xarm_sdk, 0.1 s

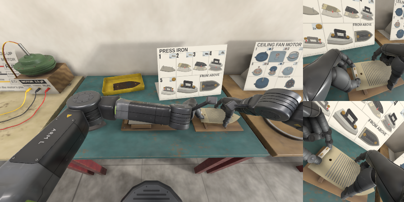R 457 -338 66, -1 0 -100, 100 -1 -1, 61, tips 16 -6 125, 15 95 126, 7 45 63, -10 42 56, -22 41 51. L 459 -239 79, 1 -71 -71, -100 -1 0, 17, tips 15 -25 124, 15 -69 125, 6 -45 63, -10 -43 56, -22 -42 51. Base. Head 0 37. Camera 164 -3 479, 68 0 -73, 0 -100 0
right.set_servo_cartesian([456.6, -337.8, 65.6, -179.7, 0.1, 89.4])
right.set_gripper_position(542)
right.move_thumb(15.7, -6.2, 124.8)
right.move_index(15.0, 94.7, 125.6)
right.move_middle(6.5, 45.2, 62.7)
right.move_ring(-9.9, 42.0, 56.5)
right.move_little(-21.9, 41.4, 51.4)
left.set_servo_cartesian([459.1, -238.9, 78.5, -179.9, -45.1, -89.6])
left.set_gripper_position(152)
left.move_thumb(14.6, -24.7, 124.1)
left.move_index(15.3, -69.1, 125.4)
left.move_middle(6.3, -44.8, 62.8)
left.move_ring(-10.2, -42.9, 55.7)
left.move_little(-21.9, -41.9, 50.9)
base.move(0.0, 0.0, 0.0)
head.move(0.0, 37.2)

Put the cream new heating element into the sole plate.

right.set_servo_cartesian([459.0, -320.5, 92.3, -179.7, 0.5, 89.9])
right.set_gripper_position(408)
right.move_thumb(15.9, 2.8, 126.8)
right.move_index(14.9, 85.4, 126.9)
right.move_middle(6.5, 45.2, 62.6)
right.move_ring(-10.0, 41.4, 56.6)
right.move_little(-21.2, 40.5, 52.2)
left.set_servo_cartesian([460.4, -222.1, 103.8, -180.3, -45.5, -89.1])
left.set_gripper_position(21)
left.move_thumb(17.6, -32.7, 122.1)
left.move_index(16.3, -61.1, 123.4)
left.move_middle(6.3, -44.8, 62.7)
left.move_ring(-10.7, -42.3, 56.1)
left.move_little(-21.1, -40.9, 51.6)
